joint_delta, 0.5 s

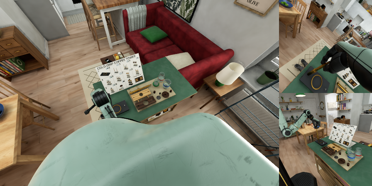R joints 6 -2 129 4 -90 -5, 521 -14 242, 0 0 -100, 100 0 0, 0, tips 10 46 149, 30 63 150, 8 53 88, -13 49 79. Torso joints 839. Camera 83 -41 953, 40 -30 -86, -60 -80 0

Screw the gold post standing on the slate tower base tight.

R499500499499501500500t514510496i494493496m500500500r500500500
